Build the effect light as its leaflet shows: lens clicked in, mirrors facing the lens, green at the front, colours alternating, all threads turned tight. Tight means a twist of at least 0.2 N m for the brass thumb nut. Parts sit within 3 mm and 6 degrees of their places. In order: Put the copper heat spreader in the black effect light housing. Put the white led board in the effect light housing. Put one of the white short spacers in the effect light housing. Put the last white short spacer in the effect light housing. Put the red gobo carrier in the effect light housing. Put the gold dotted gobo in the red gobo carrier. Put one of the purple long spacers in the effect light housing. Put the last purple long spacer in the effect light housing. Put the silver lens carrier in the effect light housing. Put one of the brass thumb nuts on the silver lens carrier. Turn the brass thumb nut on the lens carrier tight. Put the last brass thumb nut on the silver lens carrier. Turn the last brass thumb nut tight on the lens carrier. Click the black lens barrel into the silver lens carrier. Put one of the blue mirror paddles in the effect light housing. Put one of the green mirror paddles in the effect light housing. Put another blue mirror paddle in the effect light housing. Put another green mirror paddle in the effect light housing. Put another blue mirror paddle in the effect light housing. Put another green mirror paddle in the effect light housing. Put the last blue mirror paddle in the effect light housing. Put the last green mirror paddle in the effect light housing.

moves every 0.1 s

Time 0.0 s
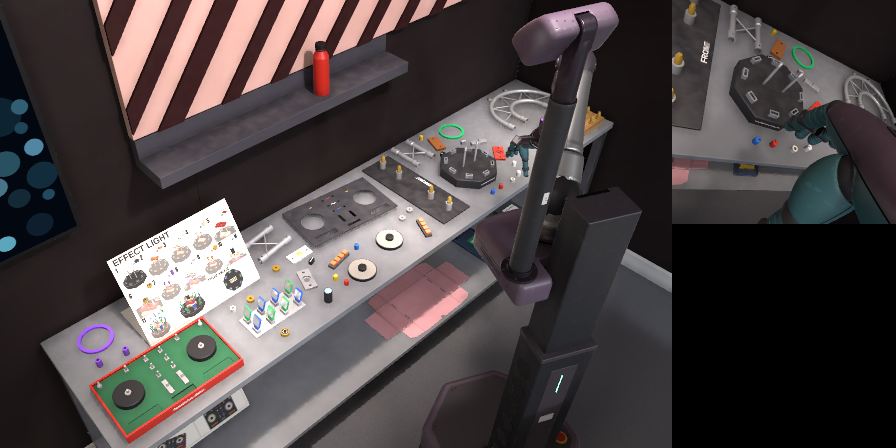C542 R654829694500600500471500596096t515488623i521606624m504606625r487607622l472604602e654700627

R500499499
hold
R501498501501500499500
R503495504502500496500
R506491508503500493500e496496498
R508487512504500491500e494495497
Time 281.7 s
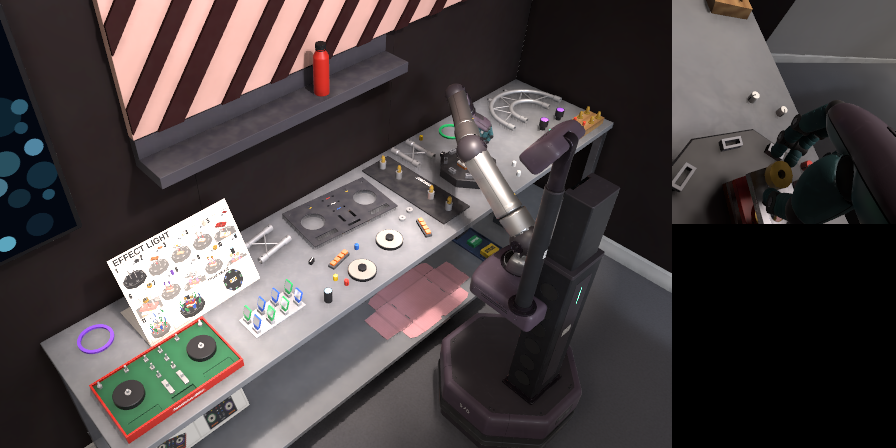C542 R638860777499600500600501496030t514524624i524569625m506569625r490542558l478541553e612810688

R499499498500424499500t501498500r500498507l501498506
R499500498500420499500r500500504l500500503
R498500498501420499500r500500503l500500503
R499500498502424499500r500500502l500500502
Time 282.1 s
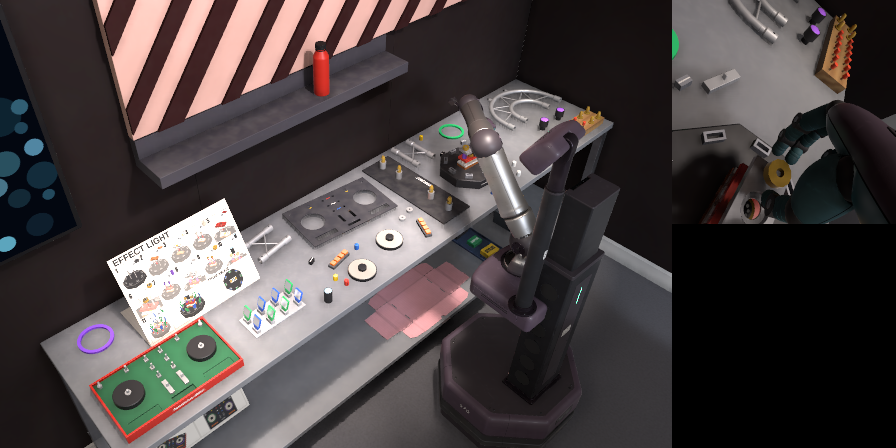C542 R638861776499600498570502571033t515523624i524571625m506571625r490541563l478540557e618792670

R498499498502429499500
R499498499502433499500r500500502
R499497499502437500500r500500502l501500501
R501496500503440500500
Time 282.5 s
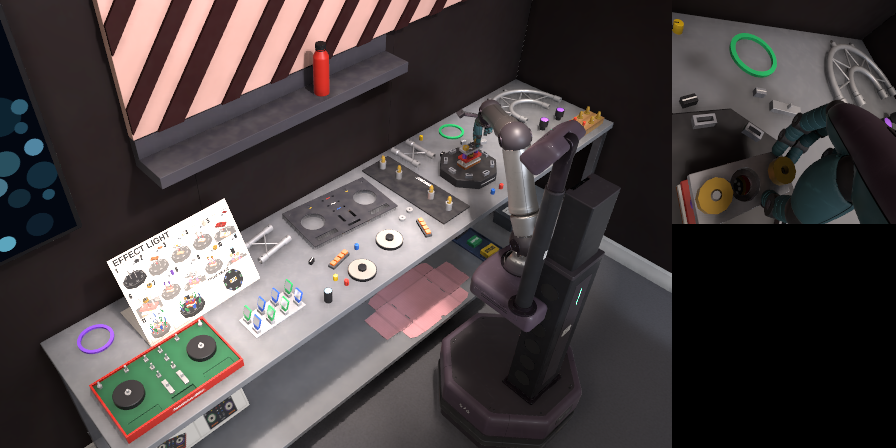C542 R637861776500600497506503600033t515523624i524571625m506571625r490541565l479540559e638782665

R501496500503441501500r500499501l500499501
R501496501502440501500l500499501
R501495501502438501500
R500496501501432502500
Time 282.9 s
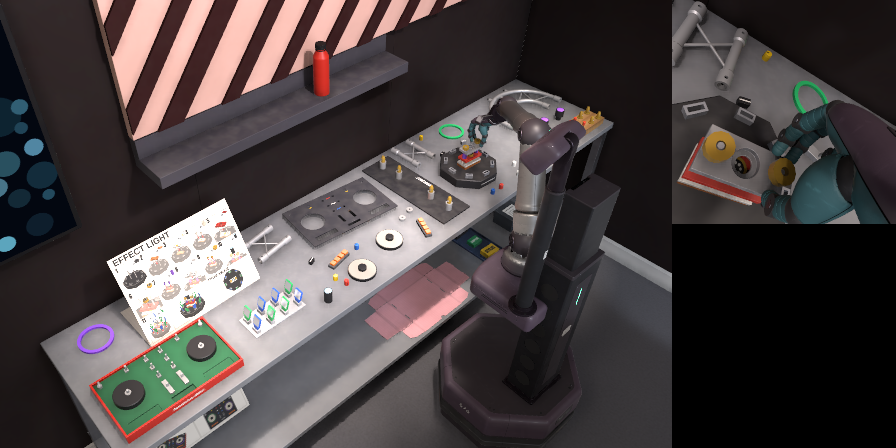C542 R637861776502600498445502583033t515523624i524571625m506571625r490540566l479539560e654782670

R500496500501426502500
R501497500501422503500
R502497500501420503500
R503498500500420502500
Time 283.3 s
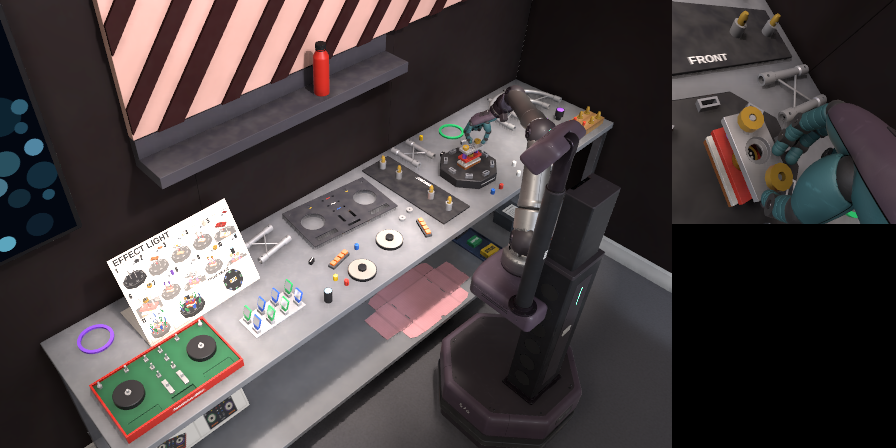C542 R637860776501600500401501516033t515523624i524571625m506571625r490540566l479539560e665793686

R503498499499425502500
R504499498499446501500
R504500498499468501500
hold
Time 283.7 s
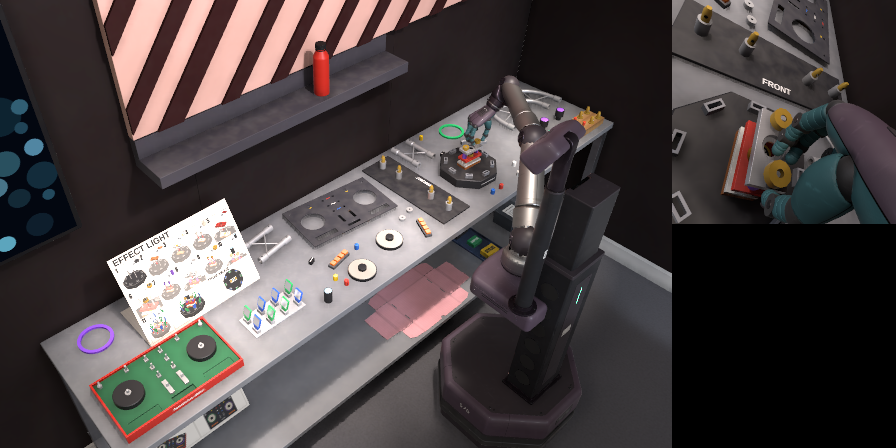C542 R637860776500600501408500461033t515523624i524571625m506571625r490540566l479539560e666809702

hold
hold
hold
Rt500506500i500495500m501495500
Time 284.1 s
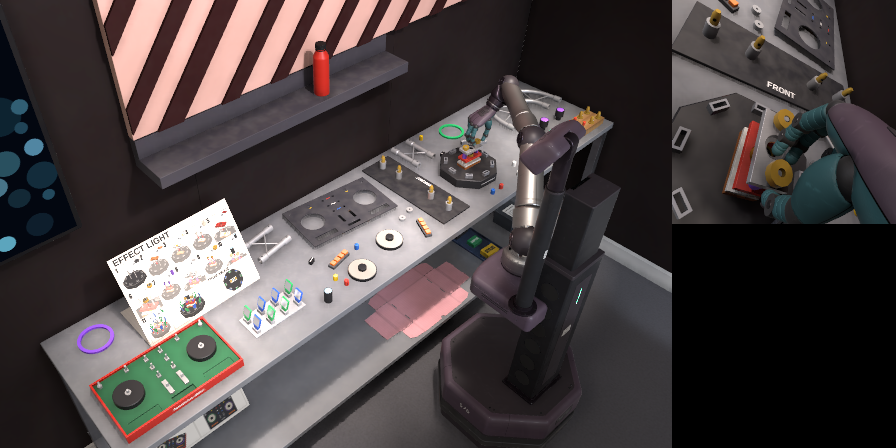C542 R638860776500600500409500458033t515523624i524571625m506571625r490540566l479539560e665811704

R499499499500501500500t500512500i500489500m501489500
Ri500489500m500489500
R500499499500500500500t500504499i499499499m500499499l500500499
Rt501510496i499499498m499499497r500500498l500500498
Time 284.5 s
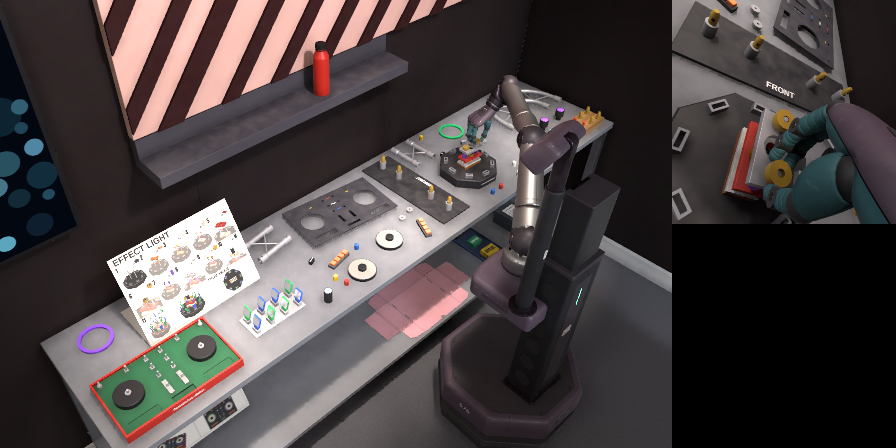C542 R638860776500600500409500459020t515529625i524564625m506564625r490540566l479539559e665811704

R500500499500503500500t502517494i498496498m500496497r500500497l501500497
R499499498500521500500i499493498m500494497r500500497
R499498498500542500500t502517495i499492498m500493498r500500497l501501497e505456462
R499498498500559500500t502517494r500500497
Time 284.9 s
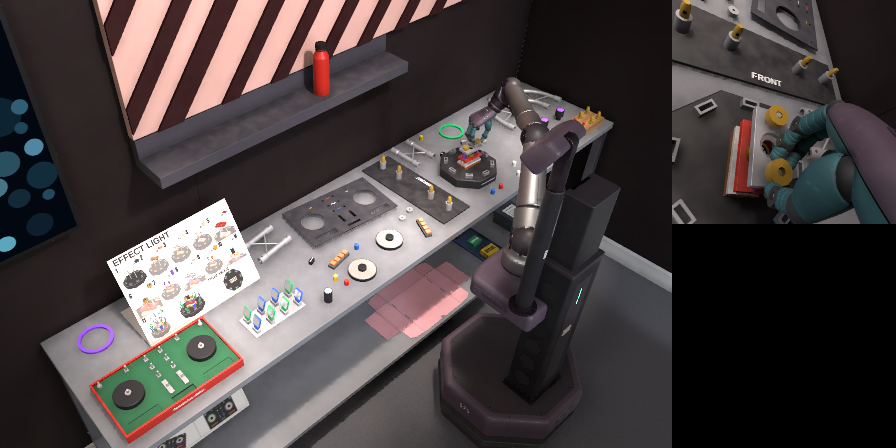C542 R638861777500600500402500482018t515530624i524563625m506563624r490540562l479539556e667806700

R499498498501568500500t502519494i499491498m499493498r500500497l501500498
R499498498501571500500r500500497l500500498
R500498498501573500500i499492498l500500498
R500498498501573501500t503521493r500501497l500500498
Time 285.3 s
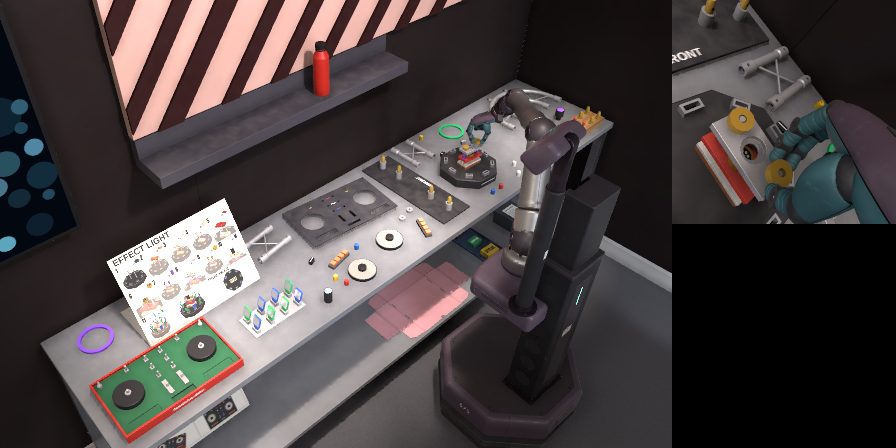C542 R637861776501600499416502554017t514530624i524562625m506562624r491540559l479540553e663789682

R500498498502572501500
R500498498502568500500l500501499
R500499498502564500500
R500499499502560500500t504520493r499501499l500501499
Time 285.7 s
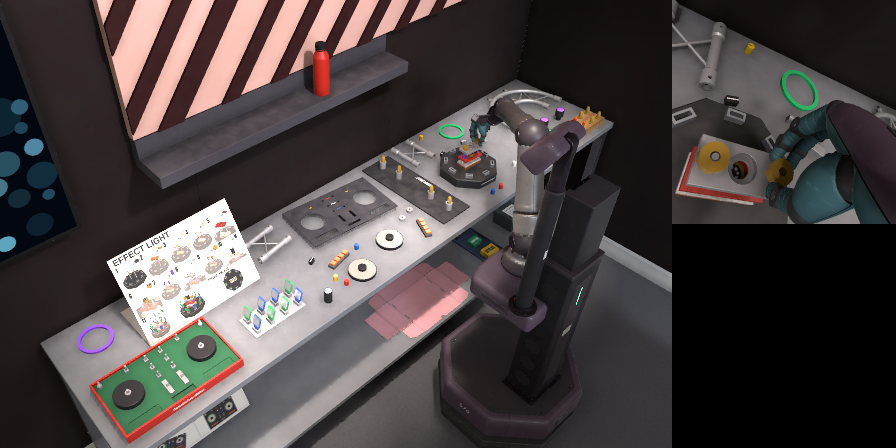C542 R637861776500600498473502596017t514531624i524563625m506563624r491541557l479540552e651782668

R500499499502559500500
R500499500501559500500
R500498500501562499500t504518494i498491497m500492497r500502499l500501499
R501498500501566499500
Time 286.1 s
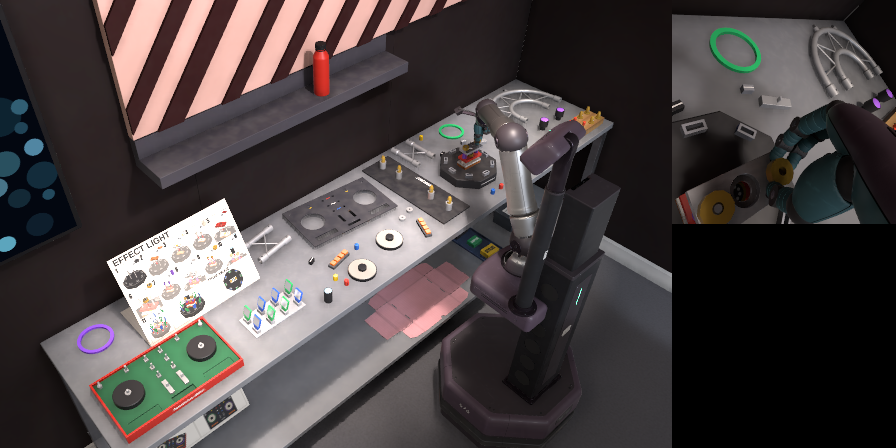C542 R637861776498600498536502593017t514531624i524564625m506563624r490542556l478541551e635783665

R501498500501570498500
R501498500501572498500
R501497499501573498500
R501497499500573498500
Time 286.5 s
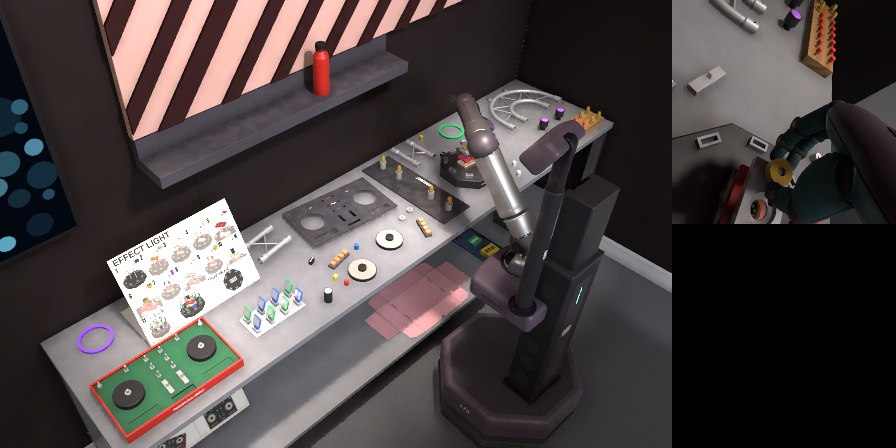C542 R637861776498600500590502543017t515531624i524564625m506563624r490543556l478542551e616794672

R501498499500573498500
R501498499500569499500
R501498498499551499500
R501498498499530499500
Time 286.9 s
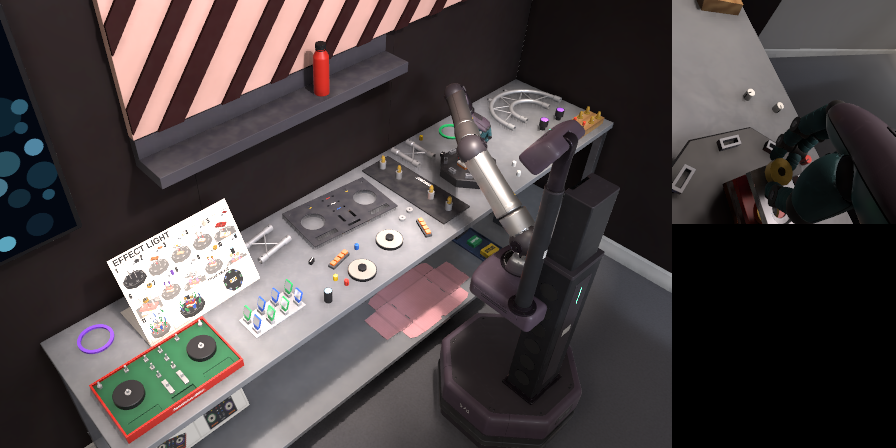C542 R637861777500600501597500477017t515531624i523564625m506563624r490543556l478542551e612811690

hold
hold
Rt502519494m500494498
hold
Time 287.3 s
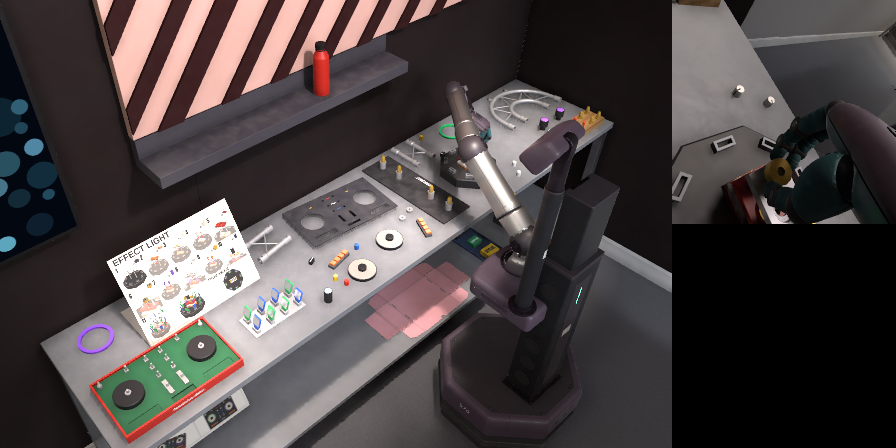C542 R637861776500600500596500471017t515531624i524564625m506562624r490543556l478542551e614814693

Rt501514496i499493498m500495499
Rt500505498i500498499m500498499
Rt500499500i500501500m500501500
Rt500497500i500503500m500503500
R501498499500496500500t500496500i500505500m500505500
R501499500500476500500t500494500i500506500m500506500r500498504l500499504
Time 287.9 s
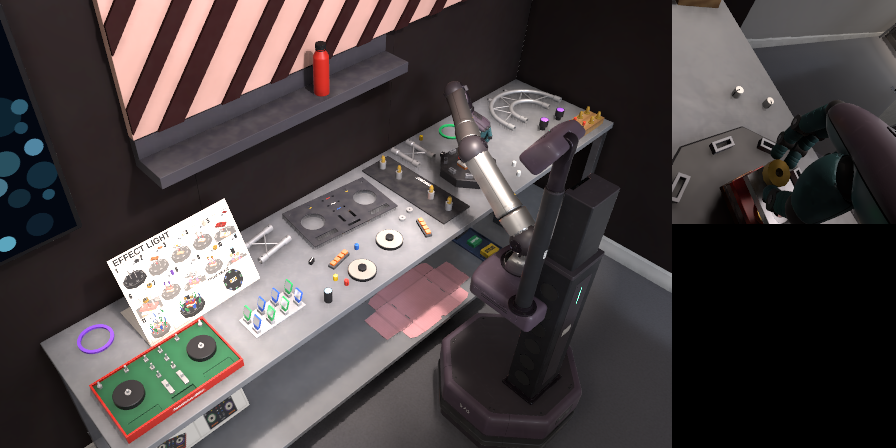C542 R637860776500600500596500473026t515526624i524568625m506566625r490543556l478542551e614814693

R501500500500453501500i500504500m500505500l500499503
R500499499500434500500t500497500r500498507l501498506
R500499498501425500500l500500503
R500500498501421499500r500500504l500500503
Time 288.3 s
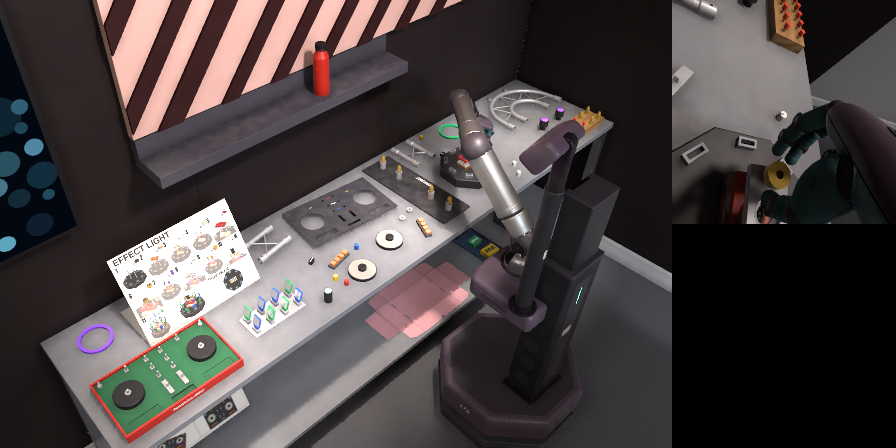C542 R638860777499600499593501537033t515523624i524571625m506570625r490540563l478540556e612800678

R499501498501421500500r500500502l500500502
R499501498501424499500r500500502
R499500498502429500500r500500502
R499498498502434500500l500500501
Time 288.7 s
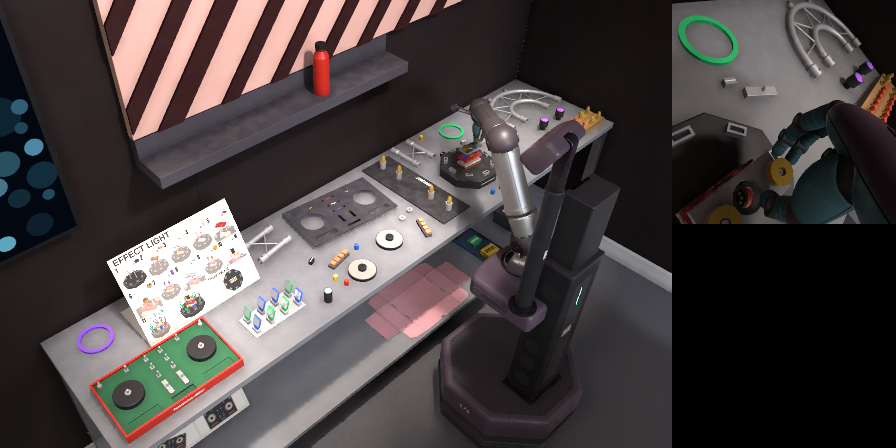C542 R637861776499600498537503593033t515523624i524571625m506570625r490541565l478540558e628785666

R500497499503438500500
R500496499503440500500
R501496500503441501500l501499501
R501496500502440501500
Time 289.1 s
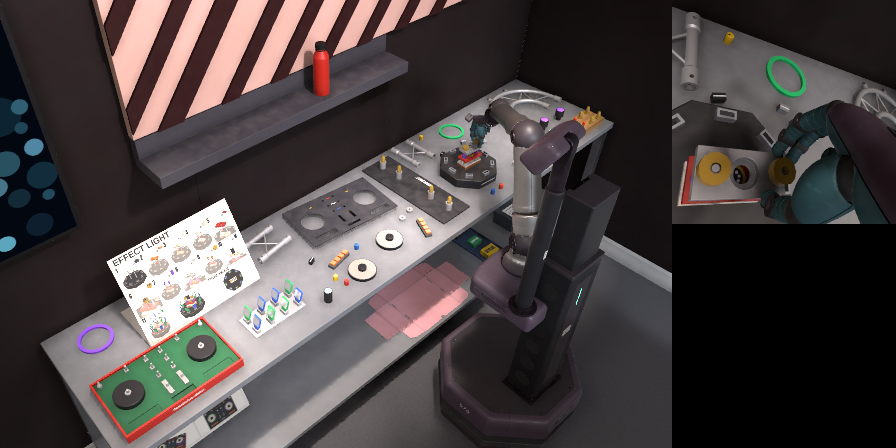C542 R637861776501600498474502597033t515523624i524571625m506570625r490541566l479539559e647781666

R501496501502438501500
R501497500501432502500
R501497500501427502500
R501497500500422503500
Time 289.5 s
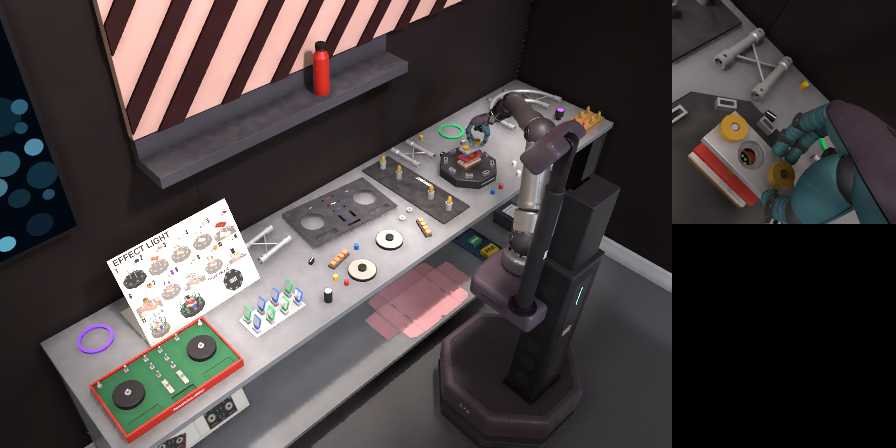C542 R637861776502600499416502555033t515523624i524571625m506570625r490541566l479539560e661786677

R502497500500421503500
R503498499500421503500
R504499499500426502500
R504500498499446501500
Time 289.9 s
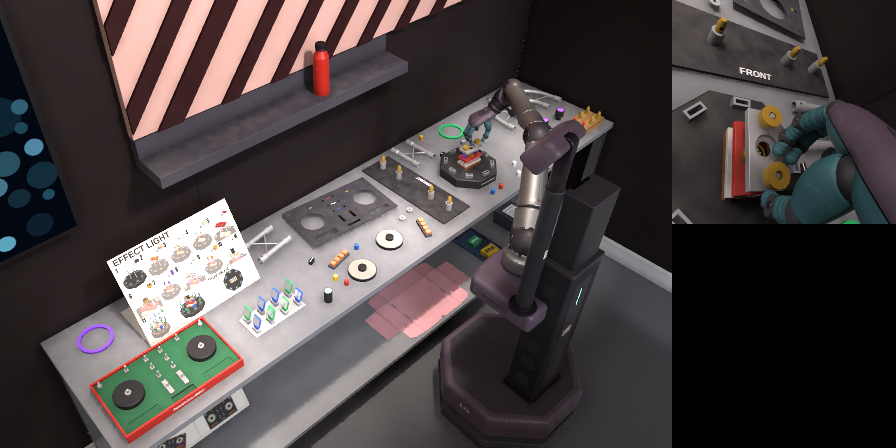C542 R637860777500600501403501476033t515523624i524571625m506570625r490541566l479539560e667803697

R503500498499469501500
hold
hold
hold
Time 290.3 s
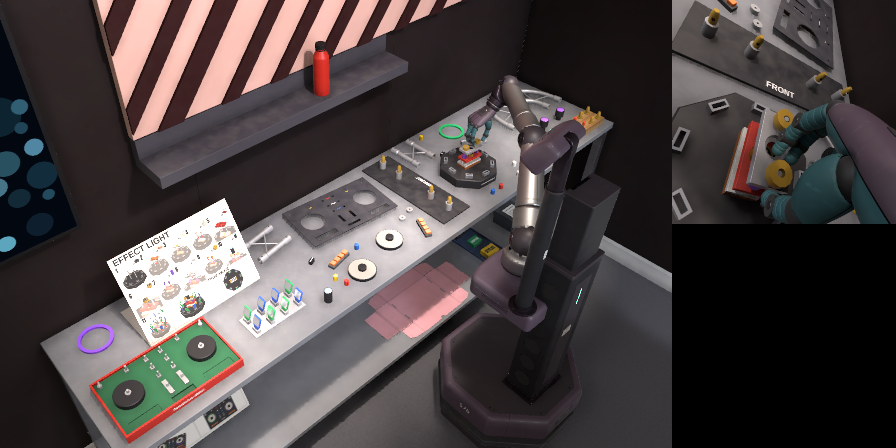C542 R638860776500600500409500459033t515523624i524571625m506570625r490541566l479539560e666811703

hold
Rt500505500i500496500m500495500
Rt500511500i500489500m500489500
Rt500511500m500489500
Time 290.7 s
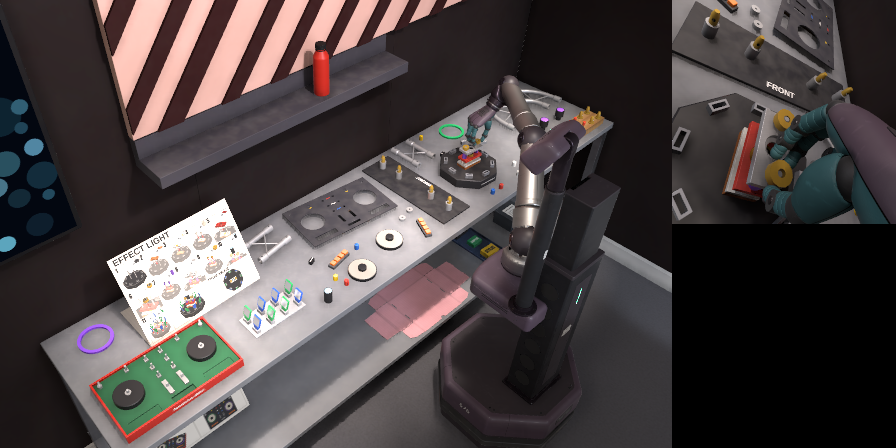C542 R638861776500600500409500459021t515528624i524564625m506564625r490541566l479539560e666811704

Rt500501500i500501500m501500500
Rt501508497i499500499m500499498r500500498l500500498
R500500499500503500500t502516494i499496498m500495496r500500497
R499499499500521500500t502519493i499493497m499492496l501500497e503477481
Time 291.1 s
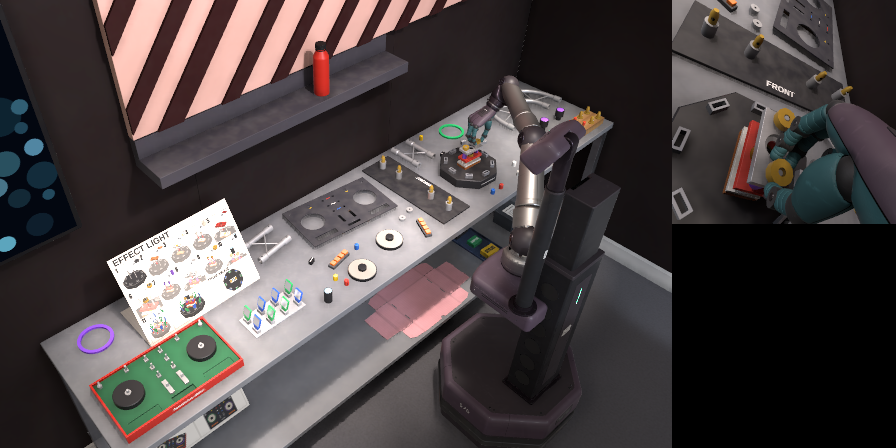C542 R638861777500600500408500460018t515530623i524564625m506563624r490541564l479539558e666811704

R499499498500542500500t502519494i499491498m500491497r500500497
R499498498500559500500r500500497l501501497
R499498498501568500500
R500499498501571500500i499493498r500500497l500500498
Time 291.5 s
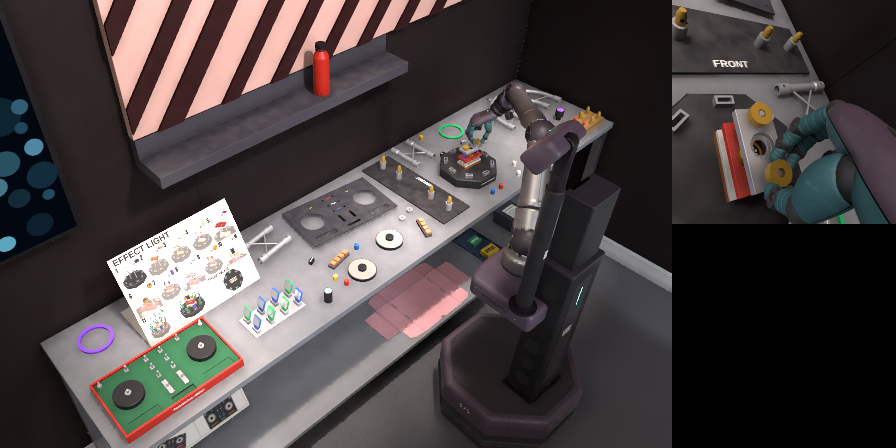C542 R637861777501600499402501518018t515529624i524562625m507562624r490541561l479540555e667797691

R500499498501572500500t502520494l500500498
R500499498501573500500r500501497l500500498
R500499498501572500500
R500498498502568500500r499501498l500501498
